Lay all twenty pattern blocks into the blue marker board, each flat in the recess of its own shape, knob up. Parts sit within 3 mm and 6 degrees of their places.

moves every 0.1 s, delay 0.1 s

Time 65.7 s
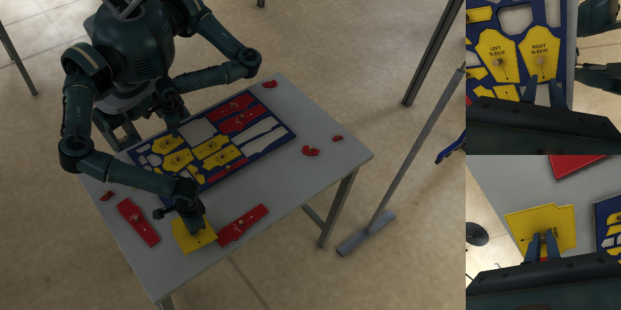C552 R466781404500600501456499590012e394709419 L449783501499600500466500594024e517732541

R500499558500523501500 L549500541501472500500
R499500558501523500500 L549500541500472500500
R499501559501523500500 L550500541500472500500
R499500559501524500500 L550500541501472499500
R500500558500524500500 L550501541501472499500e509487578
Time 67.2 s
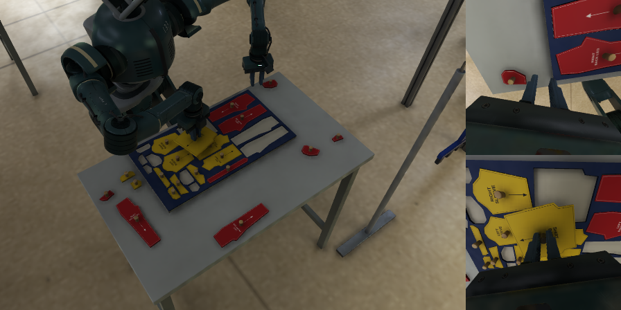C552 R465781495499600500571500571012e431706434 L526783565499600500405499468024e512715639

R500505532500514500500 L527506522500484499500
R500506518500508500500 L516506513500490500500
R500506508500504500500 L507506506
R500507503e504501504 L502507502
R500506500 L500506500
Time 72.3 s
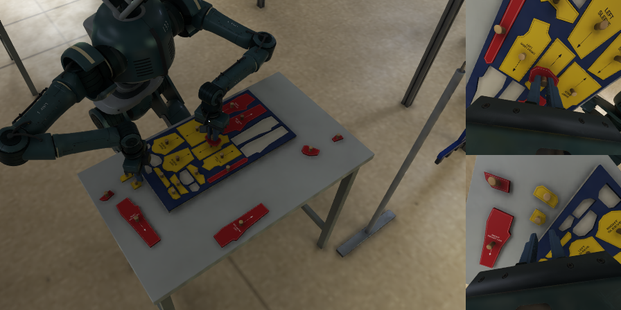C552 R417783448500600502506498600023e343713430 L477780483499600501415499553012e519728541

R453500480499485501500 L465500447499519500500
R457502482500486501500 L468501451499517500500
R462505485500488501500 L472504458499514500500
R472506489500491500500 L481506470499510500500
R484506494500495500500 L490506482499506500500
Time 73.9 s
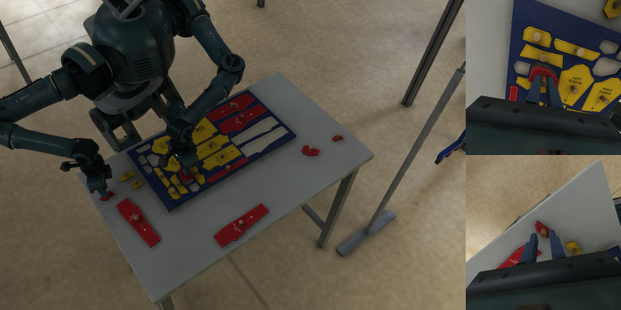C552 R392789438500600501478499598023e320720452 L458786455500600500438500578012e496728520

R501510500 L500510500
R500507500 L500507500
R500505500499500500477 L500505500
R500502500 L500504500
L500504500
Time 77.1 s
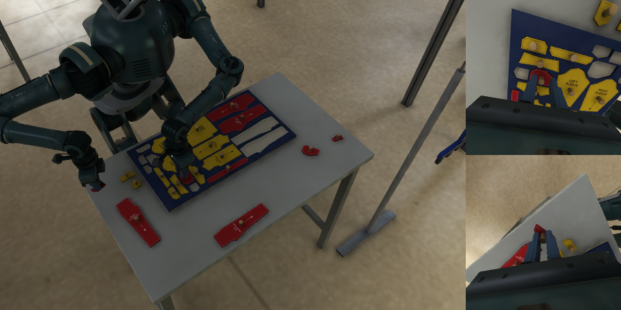C552 R384780438500600501484499599012e312719458 L451783451500600500443500582024e494727513

B500489437
B500488430
B500487426
B500487424
B500487425
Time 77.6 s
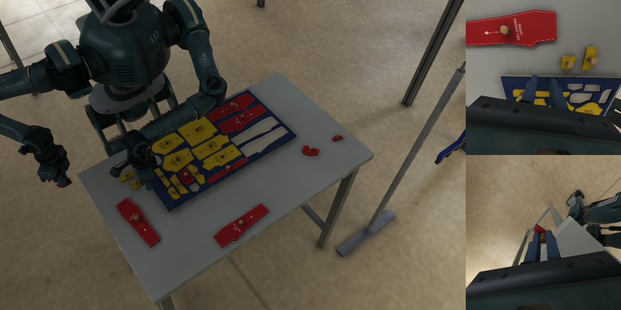C552 R353780444500600501510499600012e289719481 L421783439500600500466500594024e478727488

B500488431
B500489440
B500491450
B500494462
B500497476
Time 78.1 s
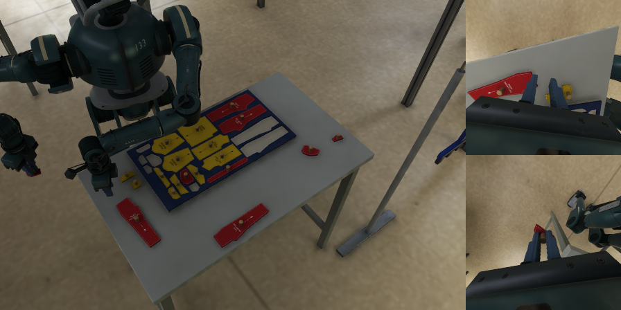C552 R329780454500600501530499595012e274720504 L395783435500600500486500599024e460727472

hold
hold
R501500500 L501500500 B500500500
R503500499500501500500 L503500499500498500500
R509500498500503500500 L509499498500495500500
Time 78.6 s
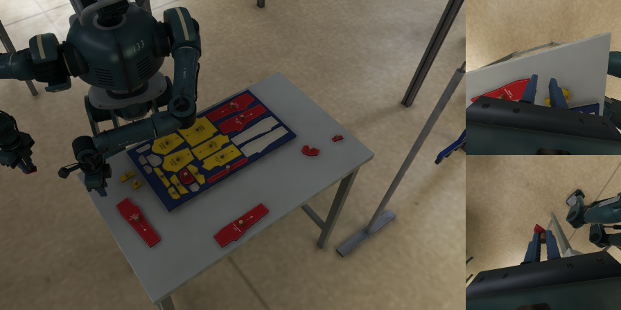C552 R328780455500600501532499595012e273719506 L393783435500600500487500599024e460727471

R522498495500508500500 L523499495500487500500
R537497492500514500500 L539498491500479500500
R551496489500519500500 L553497487500471500500
R560496488500522500500 L563496485500465500500
R563498491500524499500 L567498484501463500500e546499512
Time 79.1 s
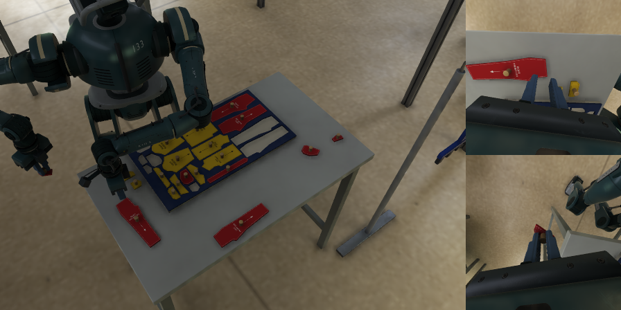C552 R348778451499600501556500583012e279713477 L415782430500600500448500585024e477728473

R563500495500525499500 L569500484501462500500e543500514
R561502500500525499500e553484435 L568501484500462500500e540500516
R560502505500525499500 L569502484500462500500e536501517
R557501511500525500500 L568502483500462500500e530499516
R556501516500525500500 L569503483500462500500
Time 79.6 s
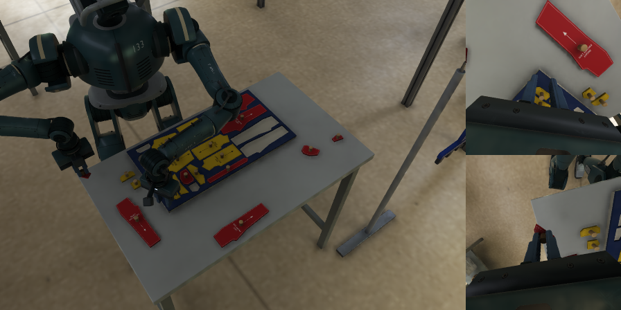C552 R380779452499600501586500550012e308706444 L451782422500600501405499531024e497728481

R553502522500524499500 L568503483500462500500
R551502527500524499500 L568502483500462500500
R549502531500525499500 L567502483500463499500
R547502533500524500500 L566502484500464499500
R540504531500521500500e558505493 L558504486499468500500
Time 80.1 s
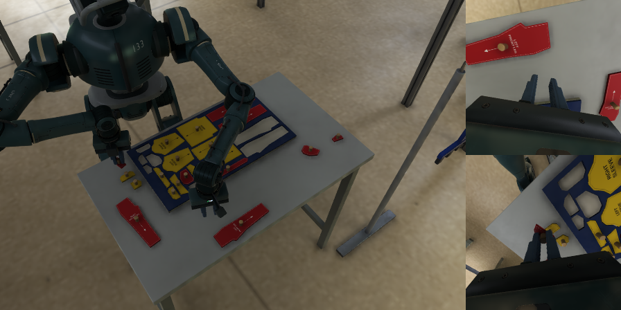C552 R406780466499600500600501509012e342708431 L487783413499600501407500464024e504727486

R532506526500517499500e546506498 L546506488499474500500
R520507517500511499500e529505500 L529506492500484499500
R510506509500506499500 L514505495500492499500
R503507504 L505507498
R501507501500501500500 L501508499
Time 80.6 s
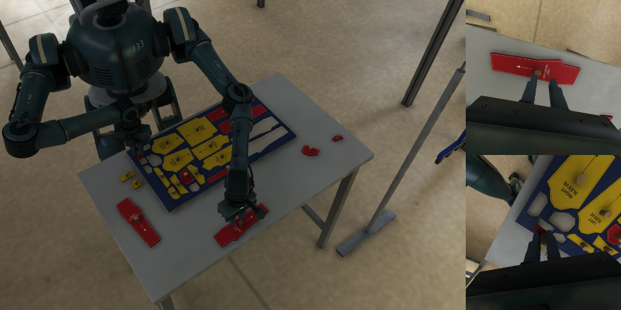C552 R416783474500600500600500491012e357711431 L501787410499600500420500440024e501727484

R500505499 L499505499
L499502500
hold
hold
hold
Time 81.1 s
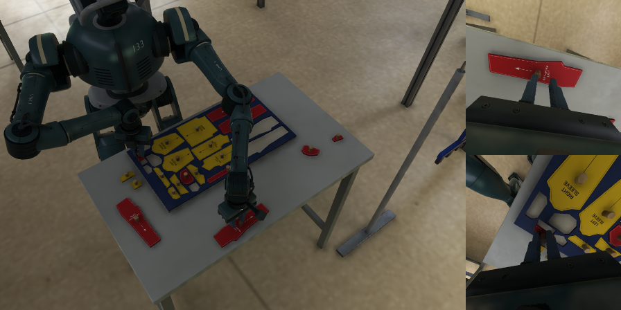C552 R416785474499600500600501491012e357712431 L501788409500600500420500440024e501728484

L501499500
L502498501
R502500500 L504498502
R504501500500499500500 L505500502
R504505500 L505503502
R502509500 L504506501
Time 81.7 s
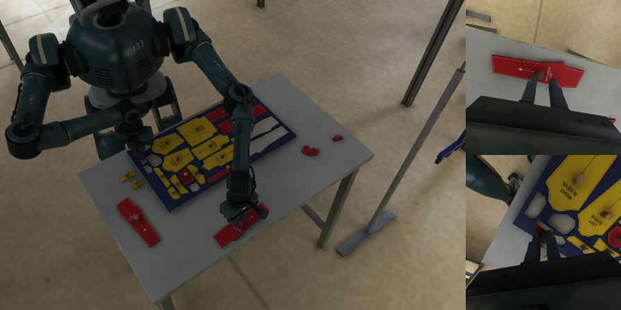C552 R417785474499600500600501492012e359712431 L503788410500600500420500440024e502728485

R500510500 L502510501
R500510500 L500512500
R500509500 L500511500
R500506500 L500508500500500500476
R500504500 L500505500
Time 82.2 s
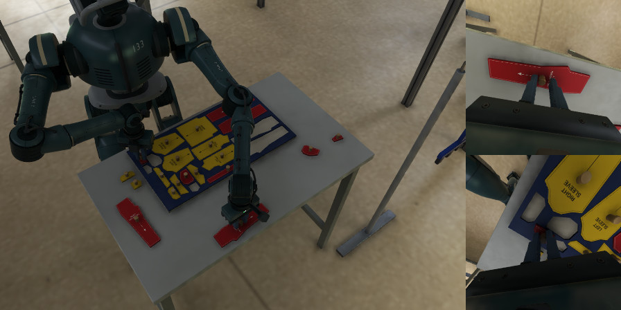C552 R417790474499600500600501492012e359715431 L504793410500600500420500440023e501730485

R500503500
R500502500
hold
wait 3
R500501500500499500511
hold
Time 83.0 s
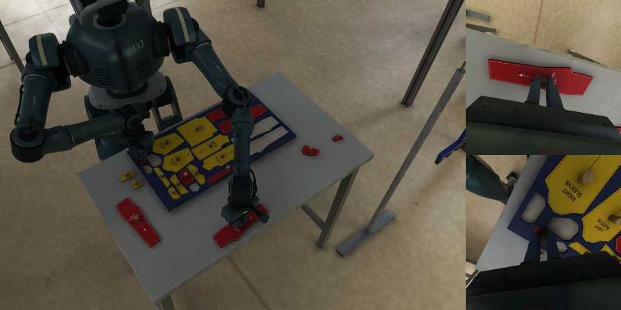C552 R417791474499600500600501492012e359716431 L504793410500600500420500440012e501730485

hold
hold
R500496500 L500494500
R500491500 L500483500e505489500
R499487499500501500500 L500475502
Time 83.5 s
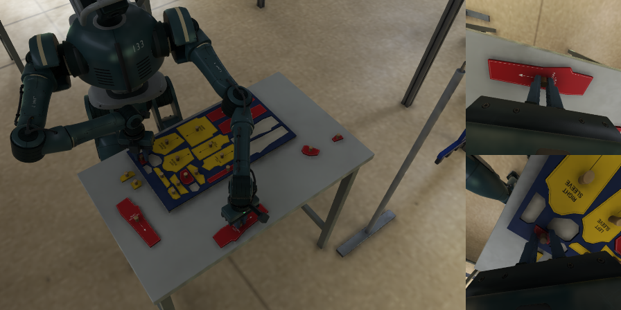C552 R417790474499600500600501492023e359715431 L504792410500600500420500440012e502729485

R499487499 L502473505
R498489498500502500500 L504479514
R496493495500504500500 L508485527
R494496492500506500500 L512492542
R493498490500507500500 L515496552500501500500
